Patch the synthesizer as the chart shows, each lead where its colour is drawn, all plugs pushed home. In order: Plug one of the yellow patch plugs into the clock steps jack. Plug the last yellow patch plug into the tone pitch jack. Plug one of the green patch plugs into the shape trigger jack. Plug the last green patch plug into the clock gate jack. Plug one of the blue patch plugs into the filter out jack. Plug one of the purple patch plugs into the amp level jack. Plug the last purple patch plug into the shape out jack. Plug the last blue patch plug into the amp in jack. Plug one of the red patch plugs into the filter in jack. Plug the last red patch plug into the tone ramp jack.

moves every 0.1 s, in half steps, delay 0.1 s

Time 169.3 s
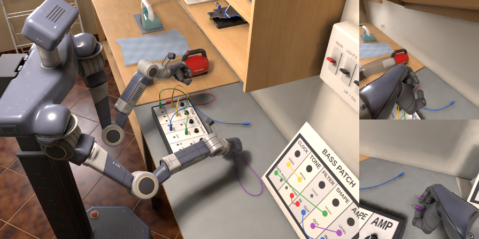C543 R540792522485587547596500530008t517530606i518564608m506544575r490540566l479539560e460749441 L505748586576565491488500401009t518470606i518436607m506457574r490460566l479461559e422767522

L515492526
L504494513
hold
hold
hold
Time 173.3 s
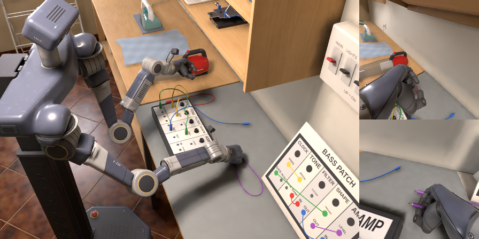C543 R542803522487587547596500527000t518535605i519556607m506543572r490540564l479539558e459751445 L509746593578562493491500400009t518470606i518436607m506457574r490460566l479461559e428766523

Rm500500497r500500497
Rm500500497l500500498
Rm500500497r499500497l500500498
R498488501
R498464501t502521486m500500497r500501497l500501498
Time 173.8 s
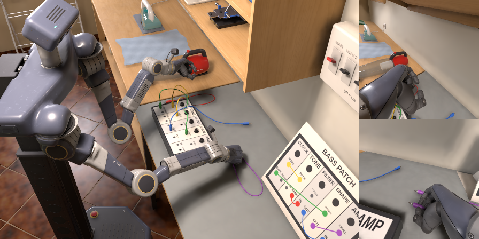C543 R542803521487587547596500527000t519536606i519556607m507544567r490540560l479540554e459751445 L509746593578562493491500400009t518470606i518436607m506457574r490460566l479461559e428766523

R496440502492492497500t501517489i504483488m500500497r500501497l500501498
R495428503479480493500t501513492i503486491m500500497l500501498e531458491
R494428505467470488500t500511494i502488493m500500497r500501498l500501498
R492434506463464485500t501514492i503486491m500501498
R491440509463462480500t501513492r500501499l500501499
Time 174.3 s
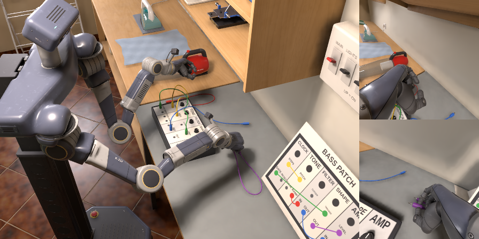C543 R541787522487595528591499542000t518535606i521556608m507544563r490542556l478541551e465743443 L509746593578562493491500400009t518470606i518436607m506457574r490460566l479461559e428766523

R490442507464462478500t501512493i499489493m500502499r499501499
R487442506465462475500t502510495i501490495r499502499
R485444505467462474500t501511494i500489494
R483446506470464472500t502510494i497491494r500501500
R482446504471464470500e513466489
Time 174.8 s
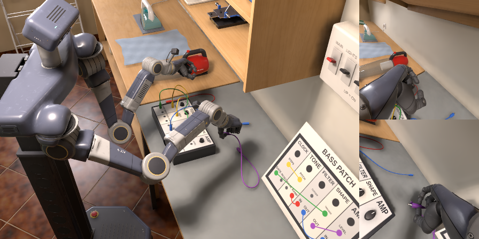C543 R539772522506600494570499572000t517535606i522555607m507546562r490543555l478542551e471732445 L509746593578562493491500400009t518470606i518436607m506457574r490460566l479461559e428766523

R478448504474462466500m500499501
R471452505476462465500
R463458507478464464500
R455464509481464462500
R450472512486462462500
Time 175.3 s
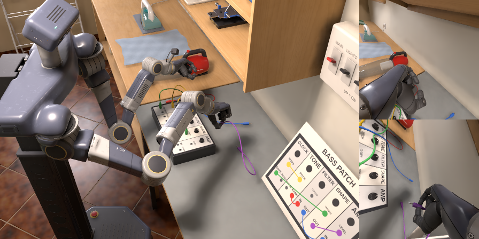C543 R533759524543588481541500591000t518535606i519556607m507545563r490543555l478542551e472726439 L509746593578562493490500400009t518470606i518436607m506457574r490460566l479461559e428766523

R445486512487462462500
R443498511491462460500t501510495i502491495e484514459
R442506509493462459500
R443514506497464459500
R444522504499464458500
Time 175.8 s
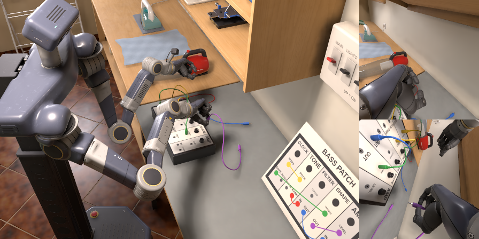C543 R520756527578563496506500600000t519535606i520556607m507545563r490543555l478542551e468730429 L509746593578562493490500400009t518470606i518436607m506457574r490460566l479461559e428766523

R445532496502462459500
R446542491504464460500
R450550489504472469500t501513493i501489493
R455556491504484485500t501512494i501489494
R470556495t501510495i500491495
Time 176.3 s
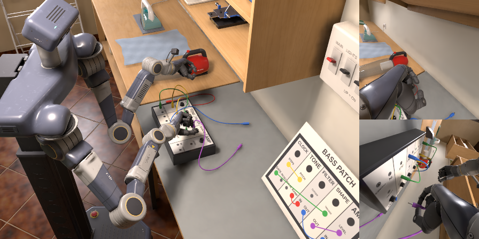C543 R507766526591533523476500597000t518535606i522556607m507545563r490543555l478542551e451747415 L509746592578562493490500400009t518470606i518436607m506457574r490460566l479461559e428766523

R486548498t502510494i497491494
R496534500i497491494
hold
Ri502491496
R497498499
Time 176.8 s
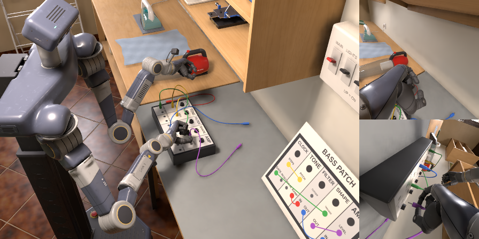C543 R504775526591533524475500597000t519535606i521556607m507545563r490543555l478542551e442755415 L509746593578562493491500400009t518470606i518436607m506457574r490460566l479461559e428766523

hold
hold
Rt502510495i500490494
hold
R500502500501500497500
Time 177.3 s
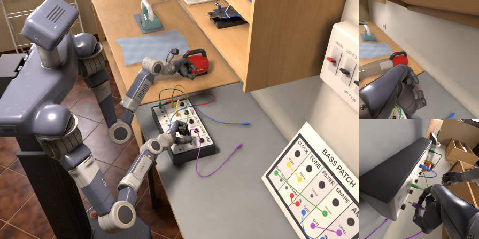C543 R504775526591533524475500597000t519535606i519556608m507545563r490543555l478542551e442755415 L509746593578562493491500400009t518470606i518436607m506457574r490460566l479461559e428766523

R504504500503500496500
R506506499503500496500
R504506500503500496500
R503508501
R501508502502500499500
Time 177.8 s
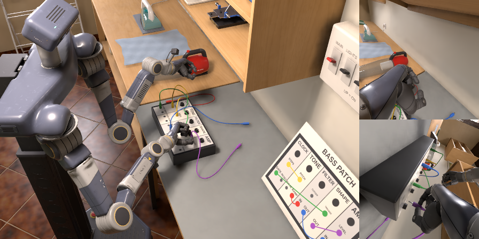C543 R505777526592530524475498597000t520535606i519556608m507545563r490543555l478542551e439758416 L509746593578562493491500400009t518470606i518436607m506457574r490460566l479461559e428766523

R498506501
hold
hold
hold
R497500495
R496502491
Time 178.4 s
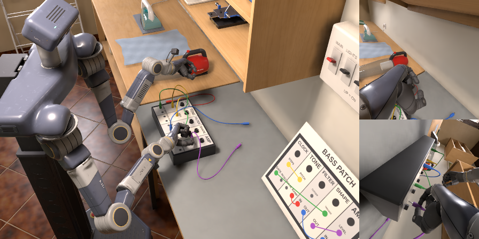C543 R505778526592530524475498597000t520535606i519556608m507545563r490543555l478542551e438759416 L509746593578562493491500400009t518470606i518436607m506457574r490460566l479461559e428766523

hold
hold
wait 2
R496502500t500510495i502491494
R496504500
R496508502
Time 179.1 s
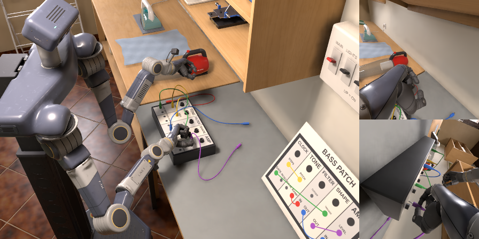C543 R505779525592530524475498597000t520535606i519556608m507545563r490543555l478542551e437759415 L509746593578562493491500400009t518470606i518436607m506457574r490460566l479461559e428766523

R499510503
R498510505
R498508505t500511495i502489494
Rt501513493i502487492
Rt502516491i503485490
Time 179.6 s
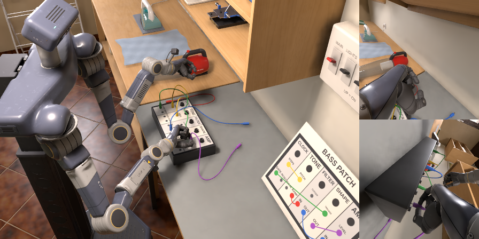C543 R505780526592530524475498597000t518535606i519556607m507545563r490543555l478542551e436761417 L509746592578562493491500400009t518470606i518436607m506457574r490460566l479461559e428766523

Rt503518490i504484489
Rt503520488i503482486
Rt504522486i505480485
Ri505480485
R497508499
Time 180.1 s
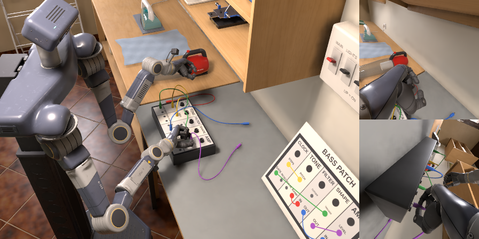C543 R505781526592530524475498597000t518535606i519556607m507545563r490543555l478542551e436761417 L509746592578562493491500400009t518470606i518436607m506457574r490460566l479461559e428766523

R497516499
R497518499
R498518496
R498520496
R501522497
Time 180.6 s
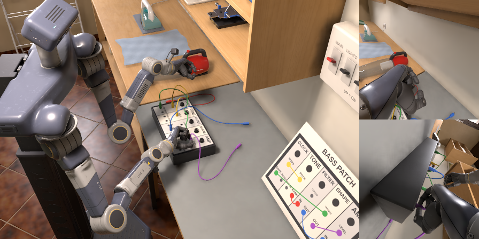C543 R505782525592529525475498597000t517536605i519556607m507545563r490543555l478542551e434762417 L509746593578562493491500400009t518470606i518436607m506457574r490460566l479461559e428766523

R501522497
hold
R499510498
R498504501
hold
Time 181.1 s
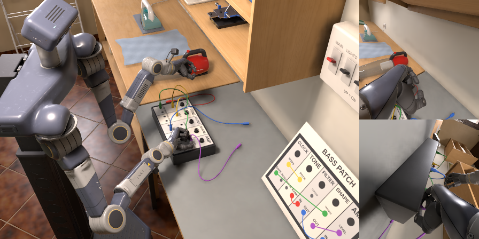C543 R505783525592530525475497597000t517536605i519556608m507545563r490543555l478542551e433762417 L509746593578562493491500400009t518470606i518436607m506457574r490460566l479461559e428766523

hold
hold
R498498501
R496494502
R496494502
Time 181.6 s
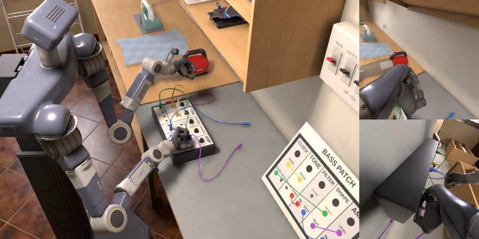C543 R505783526592530524475498597000t518536606i519556607m507545563r490543555l478542551e434762417 L509746593578562493491500400009t518470606i518436607m506457574r490460566l479461559e428766523

R496494502t503518490i504483488m500501499
Rt503517490i504484488
Rt503519488i504482486
R498498501t503522486i505480485
Rm500499501
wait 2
Rt503519489i504483488
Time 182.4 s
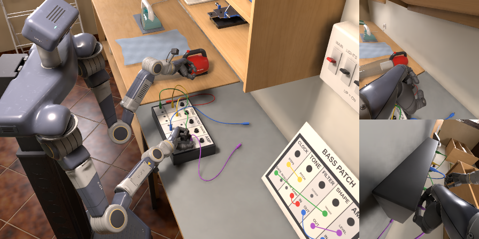C543 R505783526592530524475498597000t519536606i519555607m507545563r490543555l478542551e434762417 L509746592578562493491500400009t518470606i518436607m506457574r490460566l479461559e428766523

Rt501508496i502492496
Rt500499500i500500501
Rt500498500i500502500
R497500499t500497500i499503500
Rt500496501i499504499
Rt499495500i498506499m500499504r500498504l500498503
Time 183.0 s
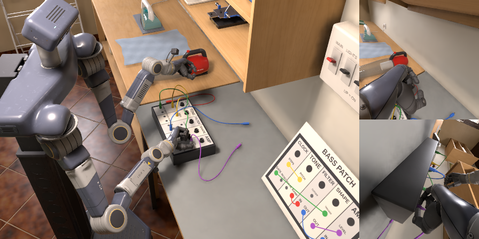C543 R505783526592530525475498597004t519532606i519558608m507545563r490543555l478542551e434762417 L509746593578562493491500400009t518470606i518436607m506457574r490460566l479461559e428766523

Rt499498500i499505500m500499506
Rm500500507r500498507l501498506
Rt499501500m500500506r500499504l501500504
Rm500500505l501500503
Rm500500504r500500502l500500502
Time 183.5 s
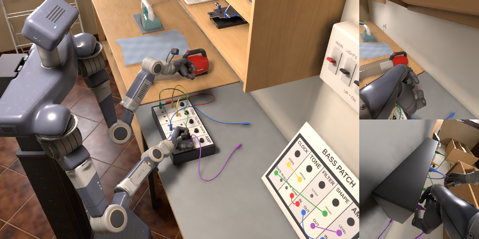C543 R505783526592530525475498597009t518530606i518564608m507544571r490541562l478540556e434762417 L509746593578562493491500400009t518470606i518436607m506457574r490460566l479461559e428766523

Rr500500502
Rr500500502l500500502
Rr500500502
R498498501
R488480499l501499501
R478458496r500499501
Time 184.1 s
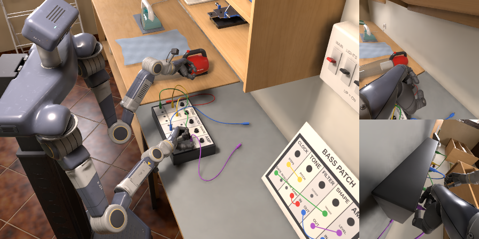C543 R505782526592530524475498597009t517530606i518564608m507544574r490541565l478540559e434762417 L509746593578562493491500400009t518470606i518436607m506457574r490460566l479461559e428766523

R472434494501502502500
R470416495500506504500
R482418500496520515500
R501430506496534527500
R520450513496542533500
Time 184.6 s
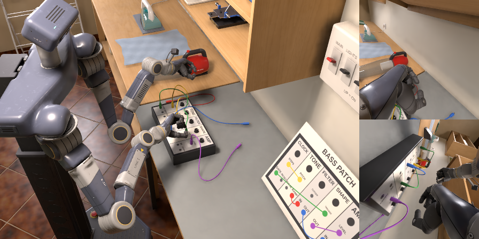C543 R499764524591538514485497599009t517530606i518564608m507544574r490540566l479539560e442755415 L509746592578562493491500400009t518470606i518436607m506457574r490460566l479461559e428766523

R536468513497546535500
R545480513502546535500
R549484513505544533500
R551488512507544532500e547464575
R551492512512546532500e539462570
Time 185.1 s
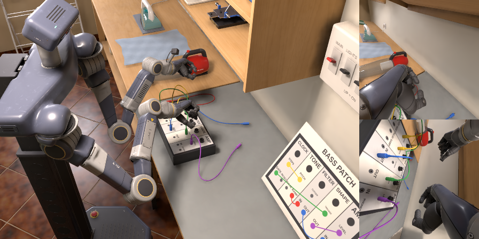C543 R510758527573566480527499596009t517530606i518564608m507544574r490540566l479539560e458751438 L509746593578562493491500400009t518470606i518436607m506457574r490460566l479461559e428766523

R551496512513546531500
R552498510517544530500
R552498510520544526500
R553498507521544525500
R553500507523544524500
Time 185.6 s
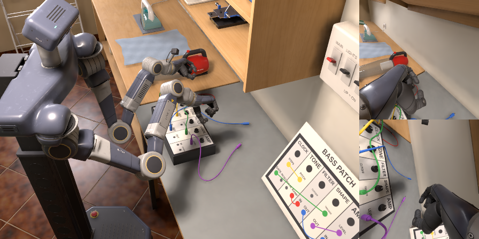C543 R523758530538587468565499576009t517530606i518564608m507544574r490540566l479539560e465742456 L509746593578562493491500400009t518470606i518436607m506457574r490460566l479461559e428766523

R552502505524544521500
R550506506528544520500
R549508504530544516500
R548510503531544513500
R547514504532544511500
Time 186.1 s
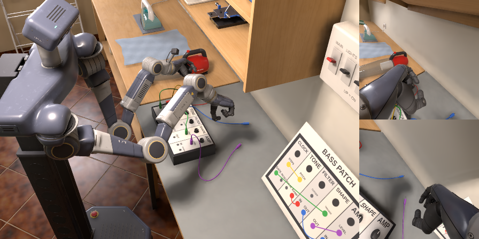C543 R537760532507598482591501542009t517530606i518564608m507544574r490540566l479539560e468735467 L509746593578562493491500400009t518470606i518436607m506457574r490460566l479461559e428766523

R544520503532544506500
R540524500533546504500
R533530499533546504500
R526536498534544501500
R519542497534544496500
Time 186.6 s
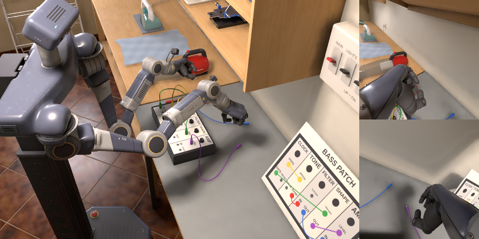C543 R547767535499599512600501500009t517530606i518564608m507544574r490540566l479539560e467732473 L509746593578562493491500400009t518470606i518436607m506457574r490460566l479461559e428766523

R511546495534546492500e487536487
R504548496533546490500e483540484
R500550496532544488500
R496556497528538488500
R495562498520530490500
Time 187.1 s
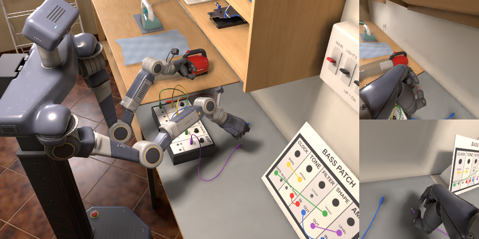C543 R551781535517591539592500460009t517530606i518564608m507544574r490540566l479539560e462742470 L509746593578562493490500400009t518470606i518436607m506457574r490460566l479461559e428766523

R495556498511518495500
R496544497505506497500
R497526499
hold
hold
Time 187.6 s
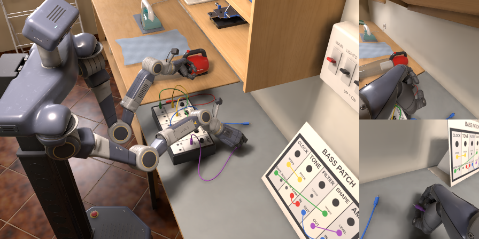C543 R551792535525587544587500450009t517530606i518564608m507544574r490540566l479539560e458748470 L509746593578562493491500400009t518470606i518436607m506457574r490460566l479461559e428766523

hold
hold
hold
R498498496
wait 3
R508506489500504500500
R517518480498510501500
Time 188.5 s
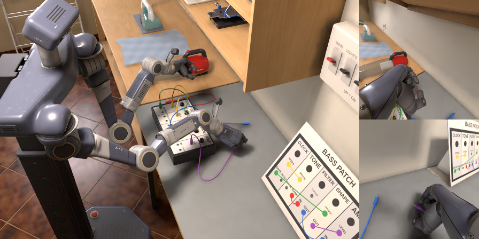C543 R551792535525587543587500450009t517530606i518564608m507544574r490540566l479539560e458748470 L509746593578562493491500400009t518470606i518436607m506457574r490460566l479461559e428766523

R513532485498512501500
R504538494500510500500
R499536498499506498500
R497526499
R496512497
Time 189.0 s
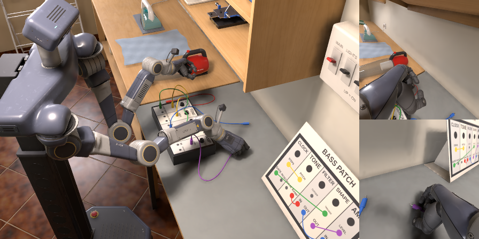C543 R554801532528587540582500443009t517530606i518564608m507544574r490540566l479539560e459745475 L509746593578562493491500400009t518470606i518436607m506457574r490460566l479461559e428766523

hold
hold
hold
Rt500504500i501496500
Rt500505500i501495500
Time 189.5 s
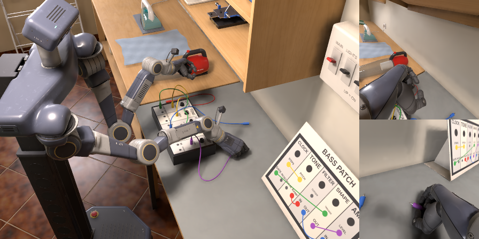C543 R554803532528587540582500443009t518530606i518564608m507544574r490540566l479539560e458745475 L509746593578562493491500400009t518470606i518436607m506457574r490460566l479461559e428766523

hold
Ri500495500
Ri500495500
Rt500501498i501496498
R497500499t501512493i503488492m500500498r500501498l500501498
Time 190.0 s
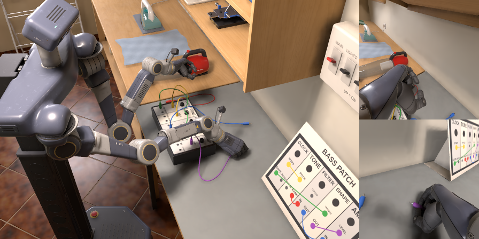C543 R554803532528587540582500443002t518534607i518557608m507544574r490540566l479539560e458745475 L509746593578562493491500400009t518470606i518436607m506457574r490460566l479461559e428766523

Rt502520488i504481487m500500497r500500497l501500497
Rt501516492i501485491
Rt502511495i498490495m500500497r500500497l501500497
Rt503513494i501488493m500500497r500500497
Rt503512494m500500497l500500498
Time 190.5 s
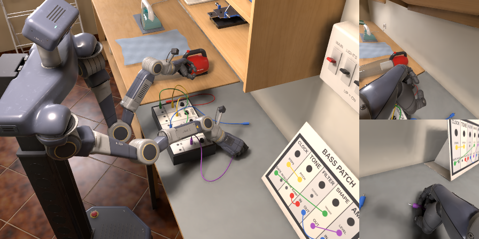C543 R554803532528587540582500443000t517535606i521556608m507544570r490540562l479539556e458745475 L509746593578562493491500400009t518470606i518436607m506457574r490460566l479461559e428766523

Rt502511495i500489494m500500497r500500497l500500498
Rm500500497l500500498
R497494499t502512494i503488493m500500497r500501497l500501498
R497474499t502514492i503486491m500500497l500501498
R497450499500498500500t501511495i502489494m500500497r500501498l500501498
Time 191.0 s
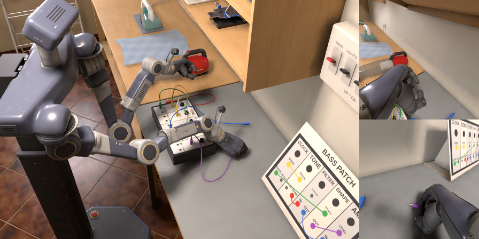C543 R554802532528587540582500443000t517535606i519556608m507544565r490540558l479540553e458745475 L509746593578562493491500400009t518470606i518436607m506457574r490460566l479461559e428766523

R496432500492482506500m500501498
R496428500481466512500t502511495r499501499l500501499
R495430503475458513500t502512494i502488493
R493438504472454512500t502511494i502489493r499501499
R491440504470452508500r500502499
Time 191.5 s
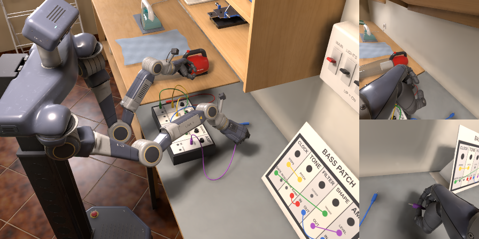C543 R552785532512594532594500465000t517535606i521556609m507545563r490541557l478541551e462743472 L509746593578562493491500400009t518470606i518436607m506457574r490460566l479461559e428766523

R488442504470452506500l500501500
R487442504468452503500
R484444504469452500500t505512493i495492495
R479446506468452498500e515468499
R474448506469452496500
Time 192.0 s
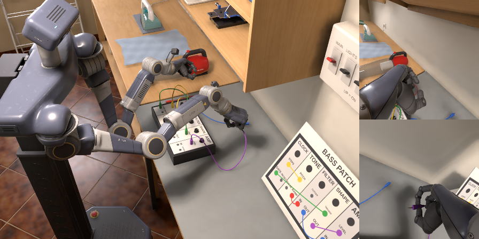C543 R549770533500600505599499510000t515535607i526553607m507545563r490543556l478542551e466734472 L509746593578562493491500400009t518470606i518436607m506457574r490460566l479461559e428766523

R466454508470452493500t506512493i495491494
R457460508470452490500
R451466509471452488500
R447472511473452487500t505513492i499489493
R443480511476454483500t504515491i501487492
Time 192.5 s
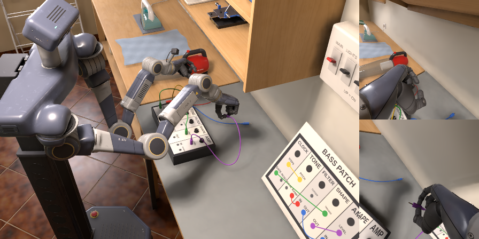C543 R539759534514597479585500553000t518535606i521555608m507545563r490543556l478542551e468732469 L509746593578562493491500400009t518470606i518436607m506457574r490460566l479461559e428766523

R440484510477454480500t504518489i502485490
R439490508479452479500t504519488i503483488
R438494511479452477500t503521486i504482487
R437498509483454475500t503523484i505480485e491526460
R438500506485454474500t502522486i504481486
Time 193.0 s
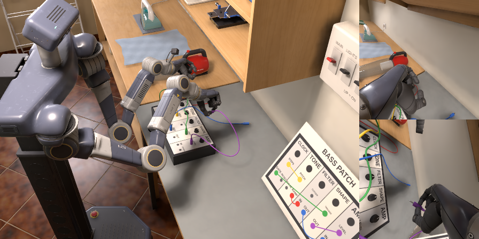C543 R524756537544585473553499585000t520535606i519555608m507545563r490543556l478542551e466740462 L509746593578562492490500400009t518470606i518436607m506457574r490460566l479461559e428766523

R438502506488454472500
R438504506490452471500t503523485i505480485
R439506504492452470500t503519488i504483488m500500499l500500499
R441506503495454471500t502519488
R440508501498454470500t502521487i504481487
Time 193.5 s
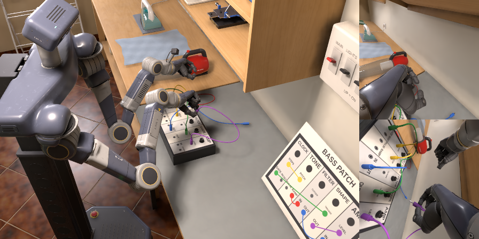C543 R509756540574567492510500599000t520536606i519555608m507545563r490543556l478542551e461749449 L509746593578562492490500400009t518470606i518436607m506457574r490460566l479461559e428766523

R441512498503452470500t503523485i505480485l501500500e462528429
R442516496505452470500t502521487i504481487e460522424
R444520495505452470500t503522484i505480484e461512421
R447532488508454471500e463498413
R451544482510458475500
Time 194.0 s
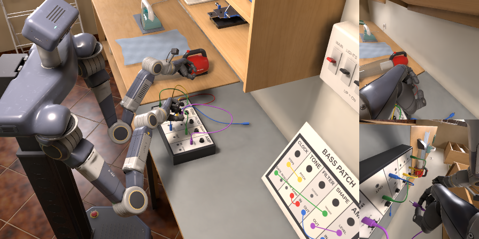C543 R494759541585542531466500594000t519536606i519555608m507545562r490543556l478542550e451756430 L509746593578562492490500400009t518470606i518436607m506457574r490460566l479461559e428766523

R458554479508474485500t502522485
R468560480503490496500
R479554490500496500500t502521486i505481486
R491542496t502519488i504483488
R497526499t501514491i503486491m500501499r500501499
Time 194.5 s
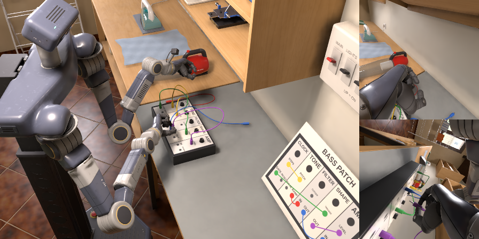C543 R485773537582532547451500587000t519536606i519555608m507545562r490543556l478542550e441757416 L509746593578562493490500400009t518470606i518436607m506457574r490460566l479461559e428766523

Rt500510494i502490494
Rr500500499
Rm500500501
hold
hold
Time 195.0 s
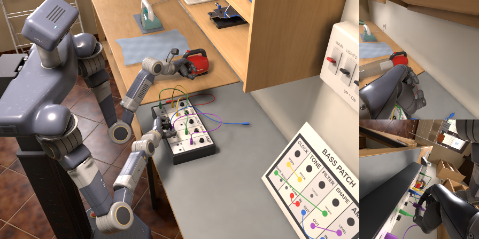C543 R485775537582532547451500587000t519535606i519555608m507546562r490543555l478542550e440758416 L509746593578562493491500400009t518470606i518436607m506457574r490460566l479461559e428766523

hold
hold
hold
hold
hold
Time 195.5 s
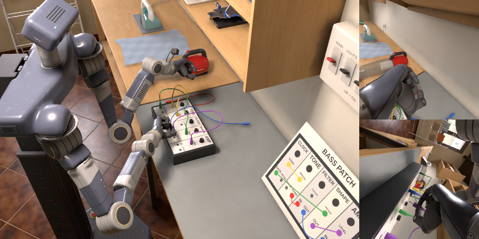C543 R485775537582532547451500587000t519535606i519555608m507546562r490543555l478542550e440758416 L509746593578562493491500400009t518470606i518436607m506457574r490460566l479461559e428766523

hold
hold
hold
R504508498501500497500
R508516498499500494500
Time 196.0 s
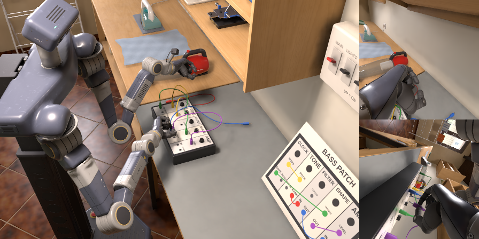C543 R485775537582532547451500587000t518535606i519555608m507546562r490543555l478542550e440758416 L509746593578562493491500400009t518470606i518436607m506457574r490460566l479461559e428766523

R504516500
R500510500
R497504499
hold
hold
